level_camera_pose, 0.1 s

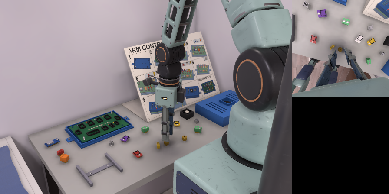R 66 546 819, 0 100 1, 35 -1 94, 31. Base. Camera 598, -1 45 89, 100 1 0
R517636455500600501535499594031 B500500500

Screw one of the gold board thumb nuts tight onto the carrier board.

R517637455
